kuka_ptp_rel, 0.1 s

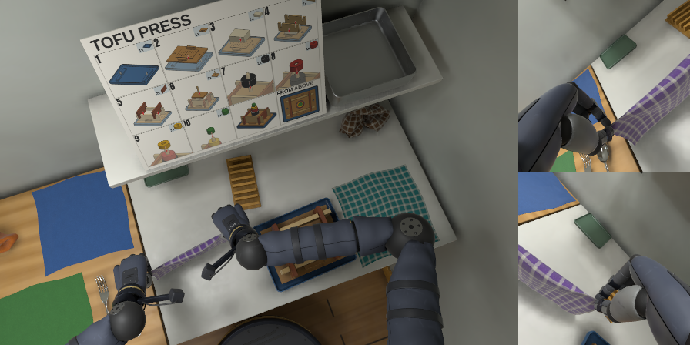R joints 72 35 -95 108 35 -67 75, 531 -73 152, 0 0 -100, 98 19 0, 0, tips 13 40 125, 17 51 126, 6 45 62, -10 43 56, -22 42 51. L joints 71 48 -96 117 32 -67 78, 505 148 152, 0 0 -100, -100 9 0, 0, tips 16 -40 123, 17 -54 124, 7 -45 63, -10 -43 56, -22 -42 51. Torso joints 794. Base. Camera 350 -80 1180, 27 -12 -96, -38 -92 1

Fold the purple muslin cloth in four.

R: PTP_REL {A1 0.17, A2 -0.71, A3 0.04, A4 -1.38, A5 0.69, A6 1.09, A7 -1.50}
L: PTP_REL {A1 -0.37, A2 0.40, A3 0.12, A4 0.71, A5 -0.53, A6 -0.92, A7 1.14}
